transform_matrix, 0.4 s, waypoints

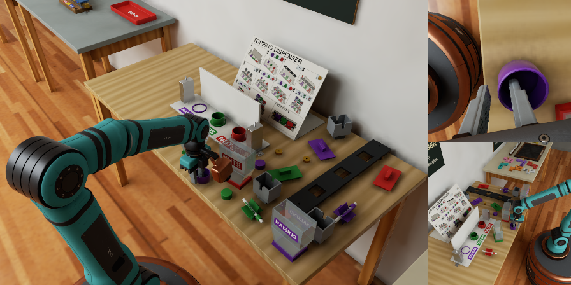R 420 173 29, 0 0 -100, 97 26 0, 25. Base. Camera -52 -683 1000, 41 65 -64, 82 -56 -4
matrix: -0.259 0.966 -0.002 0.420 0.966 0.259 0.005 0.173 0.005 -0.001 -1.000 0.029; gripper: 0.025
base: 0.000 0.000 0.000

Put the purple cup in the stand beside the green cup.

matrix: -0.259 0.966 -0.002 0.421 0.966 0.259 0.005 0.173 0.005 0.000 -1.000 0.029; gripper: 0.000
